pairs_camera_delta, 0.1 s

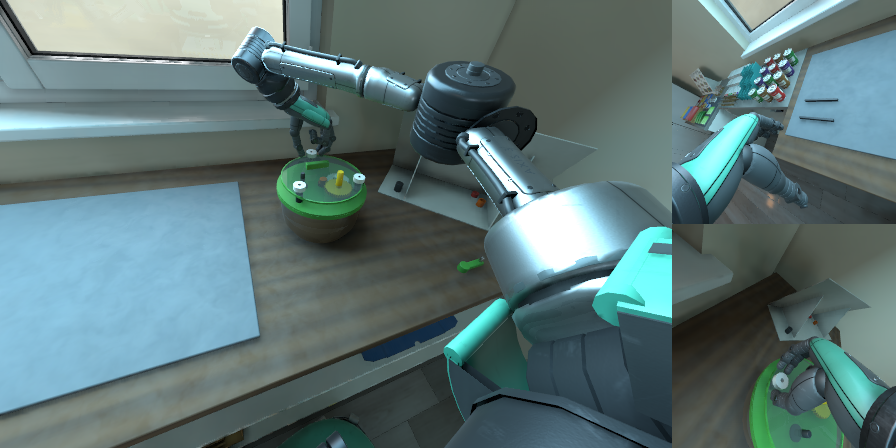R -60 -178 584, -8 69 72, 91 -25 34, 31, tips 15 23 124, 24 70 125, 7 70 125, -10 40 62, -22 39 56. L -548 179 66, -11 71 70, 90 38 -24, 96, tips 15 12 123, 21 -106 124, 4 -106 125, -13 -107 122, -28 -104 102. Base. Head -35 35. Camera 448, 12 -71 -70

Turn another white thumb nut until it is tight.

R: position x=+1 y=+0 z=-1 rotation rx=+2.2 ry=-16.3 rz=-16.1 grip=+1 thumb thumb_x=+0 thumb_y=+0 thumb_z=+0 index index_x=+0 index_y=+0 index_z=+0 middle middle_x=+0 middle_y=+1 middle_z=+0 ring ring_x=+0 ring_y=-1 ring_z=+4 little little_x=+1 little_y=+1 little_z=+1 | L: position x=+0 y=+0 z=+0 | base forward=+0 left=+0 turn_left=+0.0
